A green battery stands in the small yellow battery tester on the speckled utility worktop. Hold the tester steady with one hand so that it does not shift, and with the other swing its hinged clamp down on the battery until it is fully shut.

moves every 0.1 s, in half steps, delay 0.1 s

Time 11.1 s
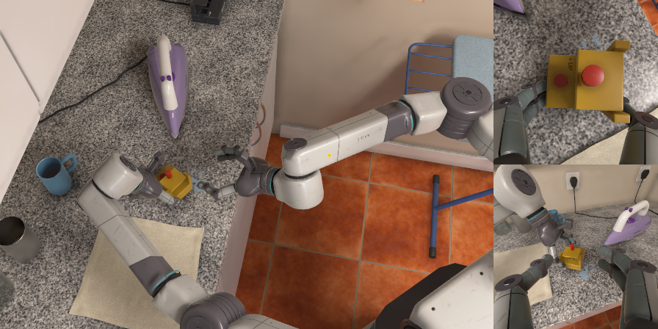C560 R475773404418542539543500590073t500455646i512544647m488544647e607741422 L440812412527591532575500434086t500556645i512451647m488452647e479767316

R519488492t500482500i500518500m500518500 L499486495t500512500i500485499m500477498
Rt500484500i500517500m500517500 L496470491t500507500i500490499
Rt500486500i500515499m500515499 L491452483m500497500
Rt500492500 L487438478i500498500m500504501
Rt500494500 L481424473t500499500
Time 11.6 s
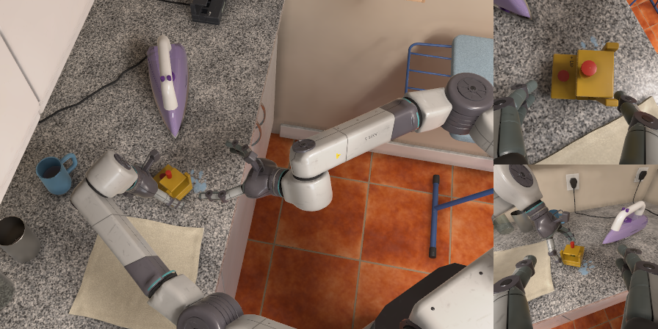C560 R478772402418542539544500590126t500429646i512571647m488571647e609740424 L438805409528591532575500434118t500568646i512435646m488430646e478765315

L481418470
L480418472
L480424474
L486442480
L493462484
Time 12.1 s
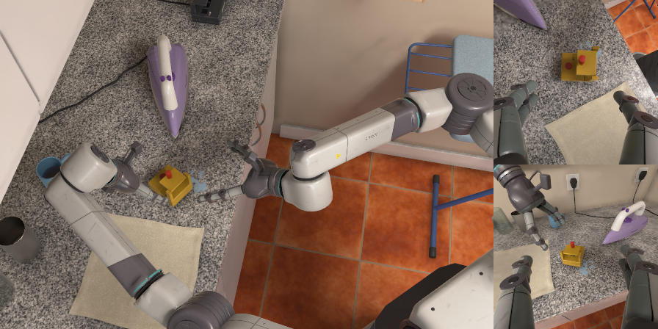C560 R478772402418542539543500590126t500424646i512574646m488574646e609740424 L432786402528591532575500434115t500567645i512434647m488434646e475756313

L500480493
hold
hold
hold
hold
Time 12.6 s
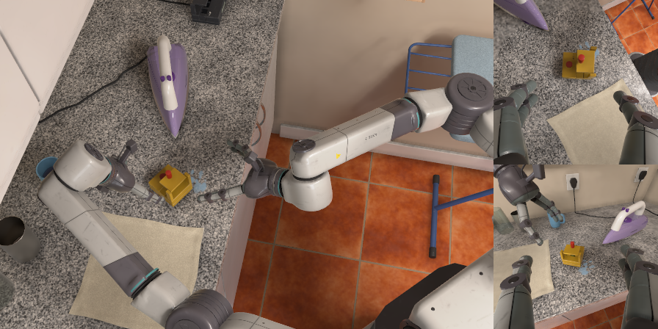C560 R478772402418542539543500590126t500424646i512574646m488574646e609740424 L431783401528591531575500434115t500567645i512434647m488434646e474753313

hold
L504496498
hold
hold
hold
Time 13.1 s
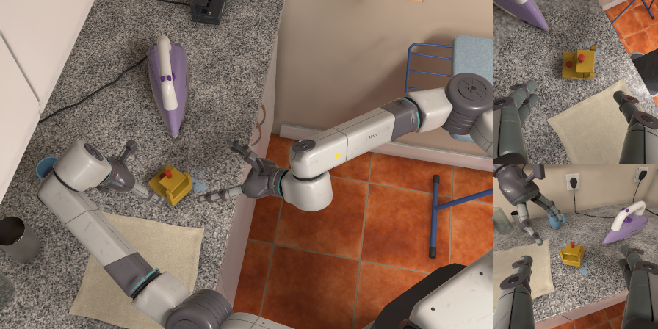C560 R478772402418542539543500590126t500424646i512574646m488574646e609740424 L431783401528591532575500434115t500567646i512434647m488434646e474753313

done
